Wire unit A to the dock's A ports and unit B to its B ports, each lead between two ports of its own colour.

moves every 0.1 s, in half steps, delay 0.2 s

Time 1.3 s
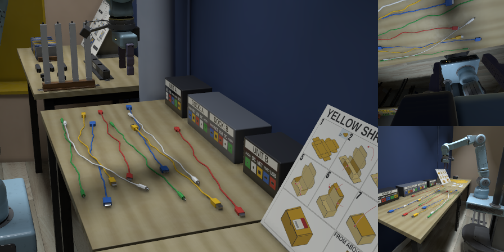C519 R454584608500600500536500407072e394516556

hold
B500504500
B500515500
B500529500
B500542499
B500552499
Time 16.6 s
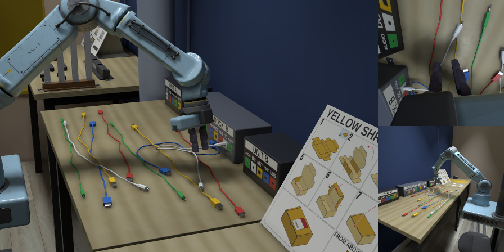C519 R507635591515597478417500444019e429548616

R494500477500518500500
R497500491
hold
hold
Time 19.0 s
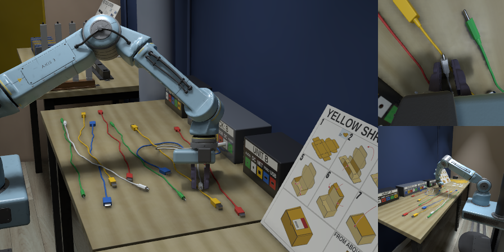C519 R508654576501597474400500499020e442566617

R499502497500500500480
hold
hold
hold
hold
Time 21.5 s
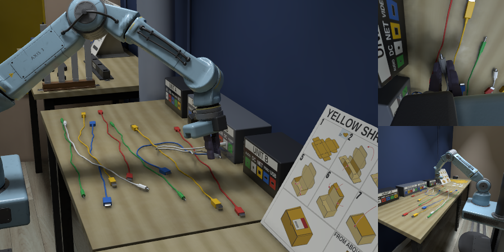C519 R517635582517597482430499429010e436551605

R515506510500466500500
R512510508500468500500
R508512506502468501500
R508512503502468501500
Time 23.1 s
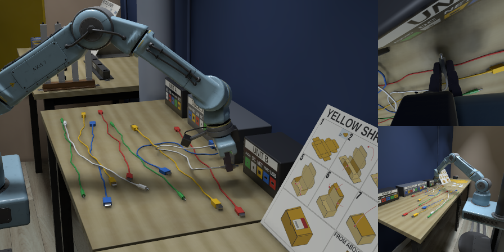C519 R524645587522598504520500402010e443556586

R520510509500482500500
R515504506
hold
R500498500500500500500
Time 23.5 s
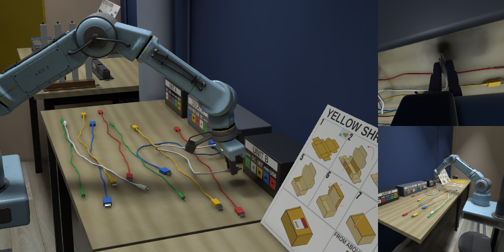C519 R528648588521598508535500406010e445560584

R500500500
R503500499
R508498498
R517496497500498500500
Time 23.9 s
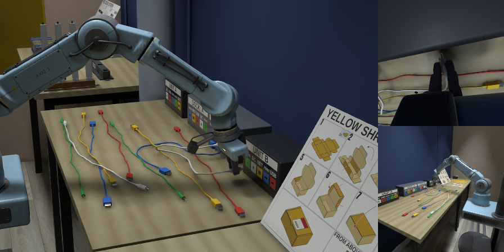C519 R528648588521598508535500406010e445560584

R521496495
R522496496
R517498500
R515498503
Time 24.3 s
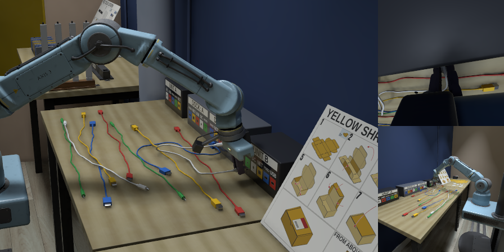C519 R533647587520598508536500407010e447563583

R514500505
R514500505
R512500504
R514500505
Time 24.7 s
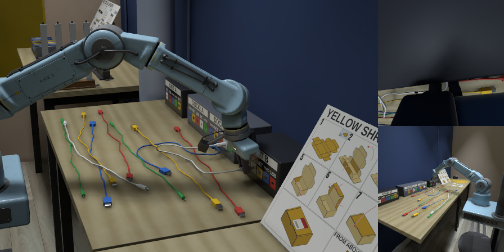C519 R535647588520598508536500407010e449566584

hold
R508500503
hold
hold
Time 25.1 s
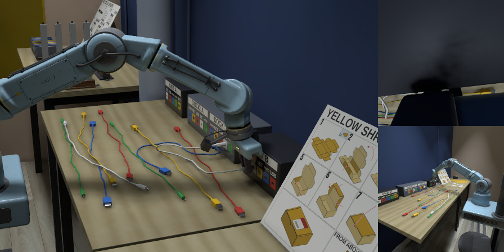C519 R536646588520598508536500407010e450568584

R511500505
R517500507
R519500508
R517500507
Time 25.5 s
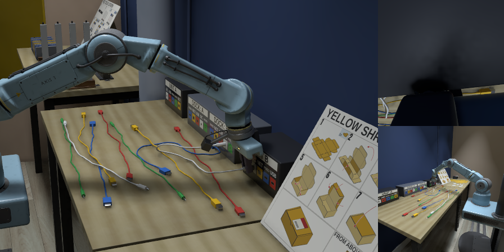C519 R536646589518598507535500406010e451569585

R508502503
R500500500
R498500499
hold
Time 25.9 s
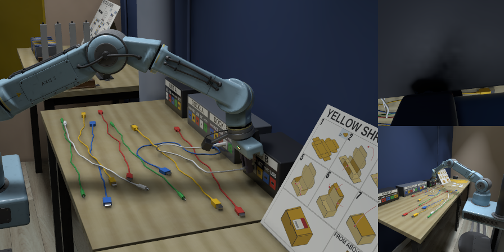C519 R536646589520598507536500407010e450568584

hold
R497500501500500500510
R497500501500500500506
hold
hold
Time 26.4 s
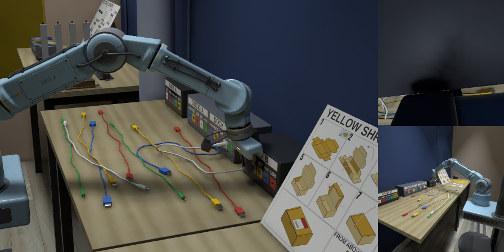C519 R536647589521598508536500407017e450567584

R500498500
R496478499
R491458499500504500500
R491452496500518500500
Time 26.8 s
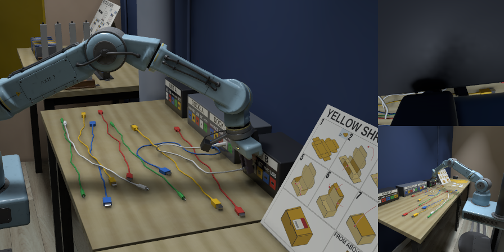C519 R536645589520598508536500407016e449566584

R493460495500530500500
R493470493500536500500
R489478488501536498500
R484488477501536498500
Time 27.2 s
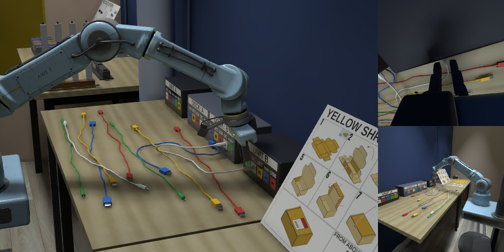C519 R534635587522597503514500401016e446561587

R482496470500536500503
R482500466500538500500
R482500466498538499500
R481500468498536499500
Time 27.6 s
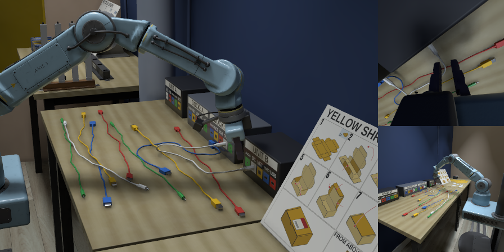C519 R530635582523597498489500401019e443556589

R480502469500534500500
R481502465500536500500
R481500465498536499500
R481502468498536499500
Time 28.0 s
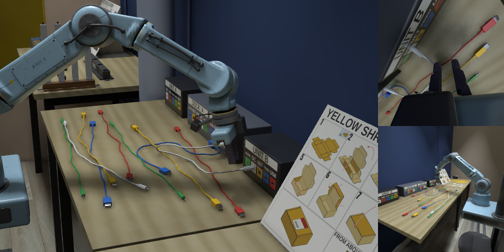C519 R526635574522597491463500407019e441554591

R481500468498536499503
R479504466498536499503
R480504469500536500500
R481506468500536500500
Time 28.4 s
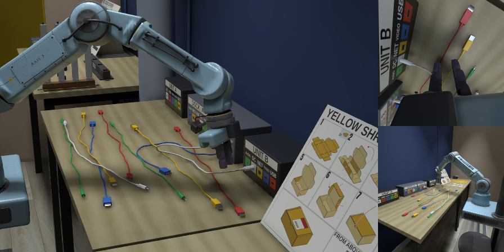C519 R522635567519597485439500421022e440553593

R481510468498536499500
R482514470498536499500
R482514473500536500500
R485512475500530500500
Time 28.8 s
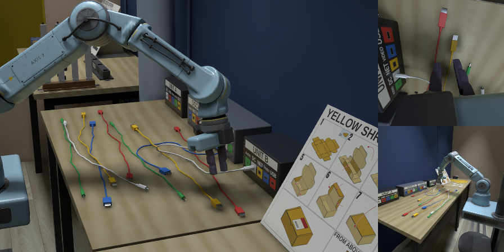C519 R518637560515597479420500440022e440554595

R488510482498522499500
R494508491500512500500
hold
hold
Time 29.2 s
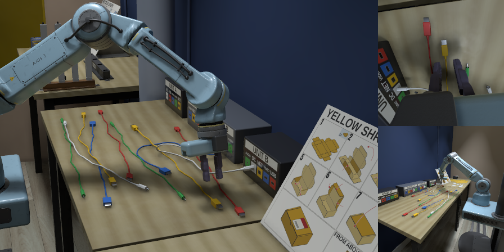C519 R515639556512597477411500455022e441556596

hold
R503514495500504500500
R506530492500506500500
R510546490500508500500
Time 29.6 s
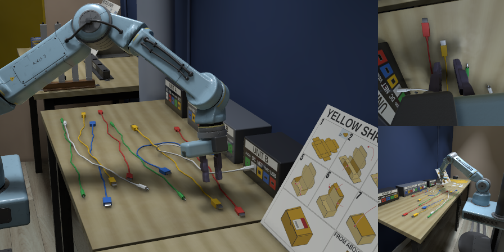C519 R516640556511597477410500456022e442556595

R510552490498508499500
R507548493498506499500
R502534497
R501520498
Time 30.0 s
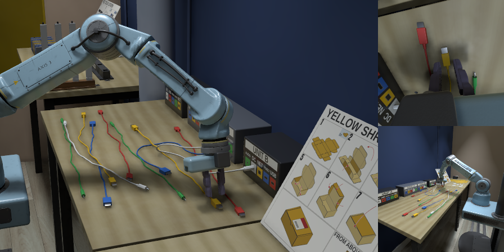C519 R518651554510597476408500461022e446563595

R500514500
R500508500
R500506500
R500504500
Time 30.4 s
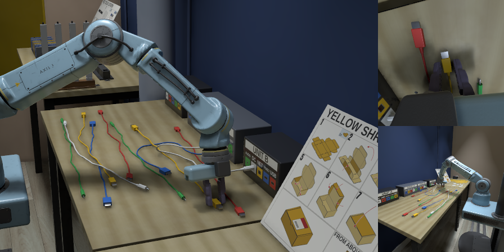C519 R518654554510596476408500461022e448565595

R500504500500500500490
R500504500500500500490
R500504500500500500490
R500504500502500501493
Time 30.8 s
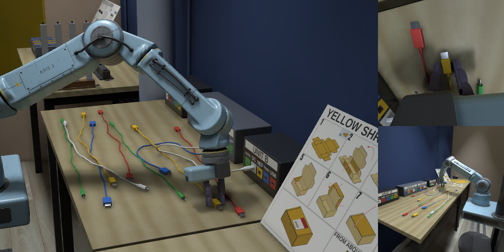C519 R518654554510596476408500461015e448565595

R500504500502500501493
R500504500500500500493
hold
hold
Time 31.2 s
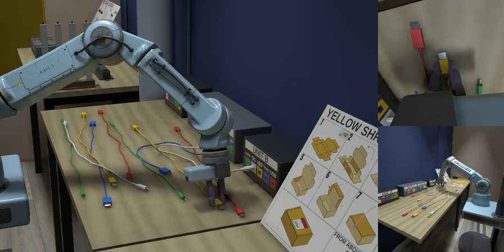C519 R517654554510597476408500461014e448565595

R502478501
R502454501
R501434503500494500500
R503434507500486500500
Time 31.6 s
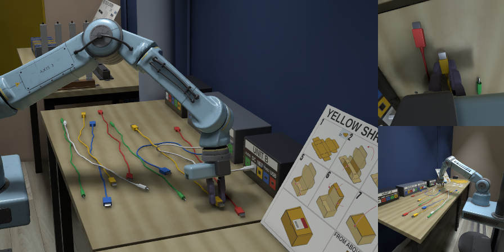C519 R518648554510597476408500461014e446563595

R505448513500476500500
R508466517500468500500
R511478520500464500500
R510482521500462500500
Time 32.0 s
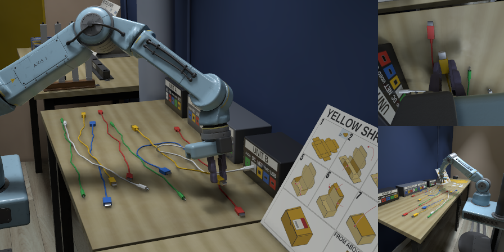C519 R519638557515597479417500444014e442556594

R510488524500462500500
R512492525498464499500
R512496528498464499500
R511498530500464500500
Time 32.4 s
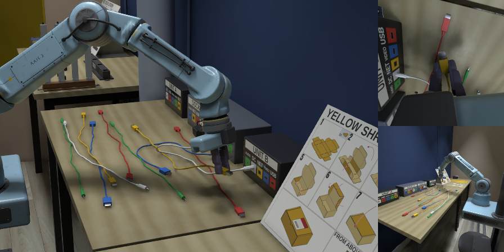C519 R521635562521596483436500423014e440553591

R511500530500464500500
R513500531500464500500
R513500531500464500500
R512500528500462500500
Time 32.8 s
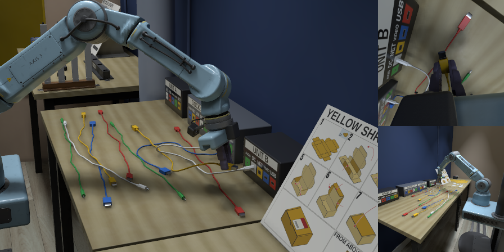C519 R524635569524596489460500408014e439552589

R513502526501464498500
R512506525501464498500
R511512520500466500500
R513516514500468500500
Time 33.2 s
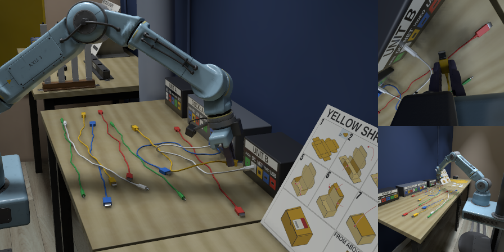C519 R526636574527596496486500401014e440552586

R513518509500470500500
R510520507500470500500
R510522507500470500500
R511522505500470500500
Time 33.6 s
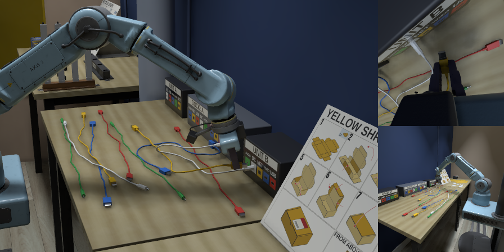C519 R529639576527596502507500400014e442555582

R511522505501470498500
R513522506501472498500
R519518508500478500500
R522512510500484500500
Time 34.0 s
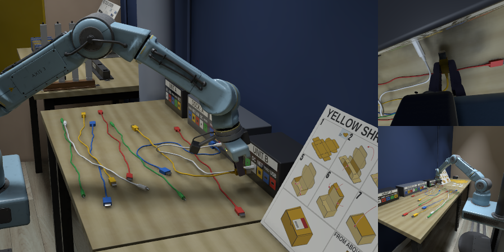C519 R531644578527596508529500404014e445559577

R515506506
R506502502500498500500
hold
hold
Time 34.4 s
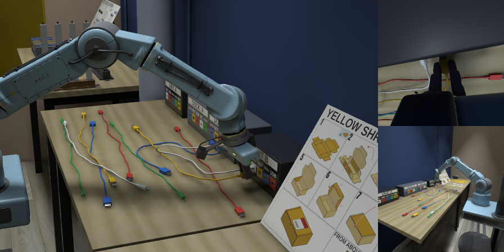C519 R535646579526596510536500407014e447563576

R507498505
R514498507
R516500509
R514500505
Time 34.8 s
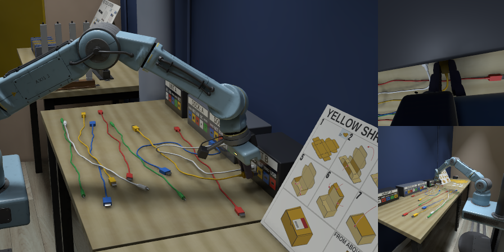C519 R536646580526596510536500407014e448565577

R514500505
R515500506
hold
hold
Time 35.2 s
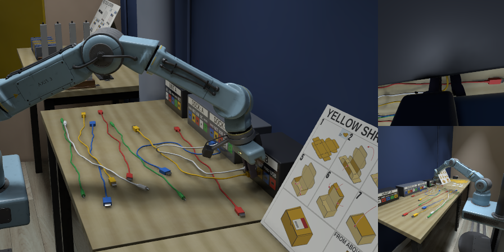C519 R539646581525596510535500406014e450568578

hold
R511500505
R517500507
R520500509
R522500510
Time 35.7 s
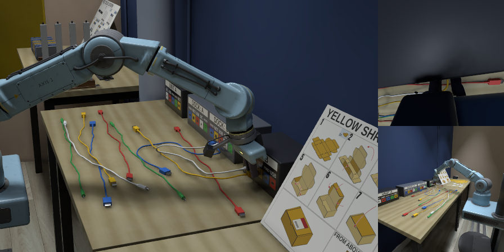C519 R539646581525596509535500406014e450569578

R519500508
R517500507
R509500504
R499500502
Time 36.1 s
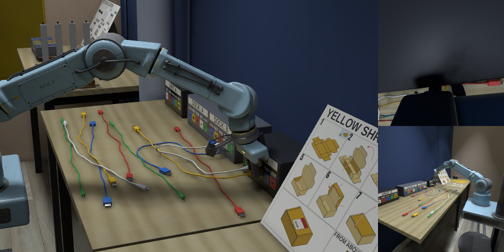C519 R540646581524597509535500406014e451570578

R497500501
hold
hold
R497500501502498501510
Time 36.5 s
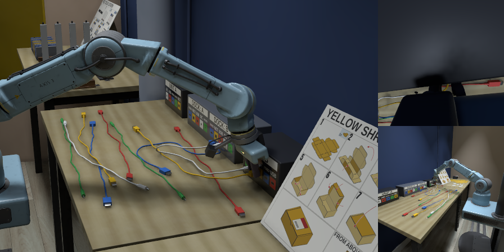C519 R540646581526596509535500406014e450568578

R497500501502498501505
hold
hold
R500496500
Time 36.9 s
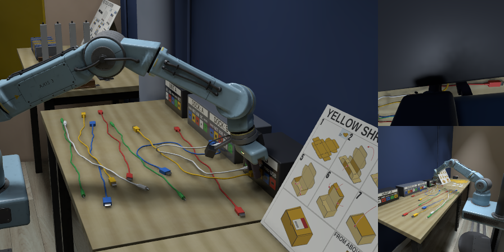C519 R540646581525596510536500407019e450569577

R493474500
R484452501498494499500
R470444516498482499500
R458452537500470500500
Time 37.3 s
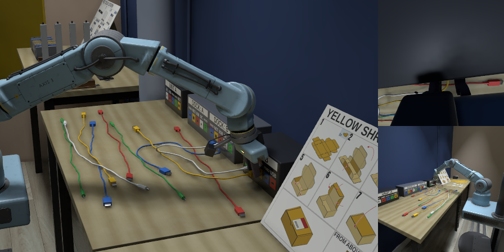C519 R539642581525596510537500407019e448564577

R442470562502462501500
R434492578499462502500
R430502588499462502500
R429502589500462500500e467460526
